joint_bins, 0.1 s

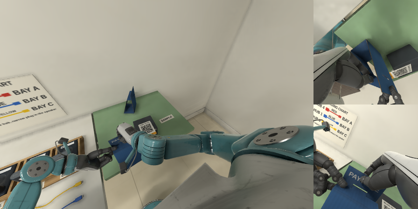R joints 29 28 -60 136 -14 -82 70, 416 -41 163, 37 29 -88, 92 0 39, 0, tips 17 52 121, 17 62 125, 7 45 63. L joints 26 22 -30 105 78 -82 138, 399 2 132, 1 -100 0, 23 0 97, 0, tips 16 -41 124, 17 -51 125, 6 -45 62. Torso joints 331. Base. Camera 129 -45 592, 62 -40 -68, -54 -84 0

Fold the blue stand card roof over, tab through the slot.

128 128 128 128 128 128 128 0 128 128 128 128 128 128 128 128 128 127 129 128 131 127 128 128 1 128 128 128 128 128 128 128 128 128 128 128 128 128
